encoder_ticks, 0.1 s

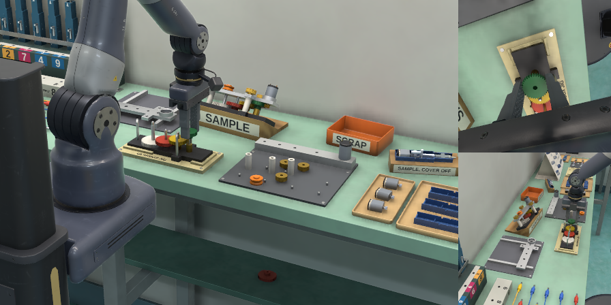R joints 10 24 113 0 44 80, 385 -54 72, 0 0 -100, -100 0 0, 35. Torso joints 561. Base. Camera -1055 -851 782, 82 39 -42, 44 -90 1
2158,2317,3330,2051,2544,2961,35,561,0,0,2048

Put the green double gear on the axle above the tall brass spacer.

2158,2326,3333,2051,2532,2961,0,561,0,0,2048
